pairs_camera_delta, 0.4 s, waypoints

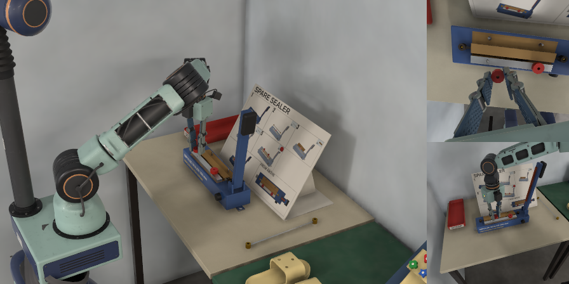R -54 15 2100, 1 86 50, 75 33 -57, 25. Camera 1979, 0 -87 -50

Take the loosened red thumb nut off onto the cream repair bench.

position x=-7 y=+27 z=-51 rotation rx=+0.2 ry=+34.6 rz=+20.6 grip=-25
